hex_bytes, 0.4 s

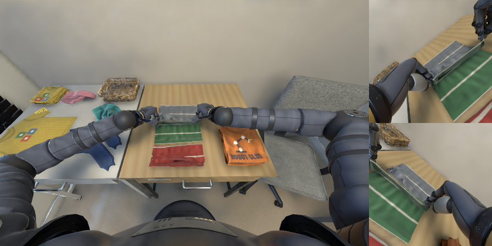R 75 515 430, -15 97 17, -23 -21 95, 0, tips 14 45 124, 23 48 125, 4 51 126, -12 47 122, -28 49 109. L -142 519 416, 18 97 17, -20 20 -96, 0, tips 14 -42 125, 17 -52 126, 3 -48 125, -13 -47 122, -27 -49 110. Base. Head 0 52. Camera 1407, 0 79 61, 100 0 0

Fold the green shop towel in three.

8386E0871800800800FFF80080080080080080080080080080080080080080080082290F872800800800FFF800800800800800800800800800800800800800800800800800800800800
